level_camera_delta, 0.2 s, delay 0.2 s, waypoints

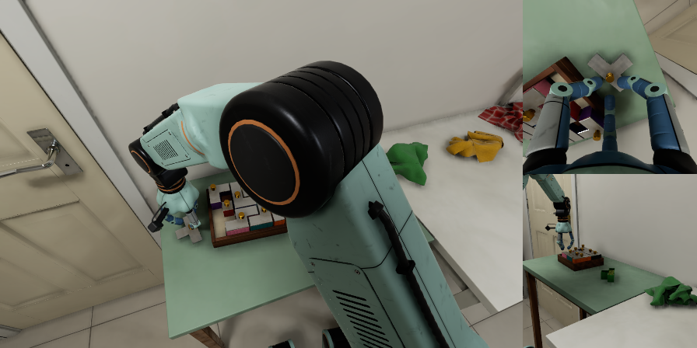R -195 577 336, 0 100 0, -69 0 73, 26, tips 0 -21 146, 19 10 146, -19 11 147. Base. Camera 638, 0 76 65, 100 0 0

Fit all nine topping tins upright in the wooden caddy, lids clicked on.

R500502500500500500499t500500499i500500500m500500500 B500500500
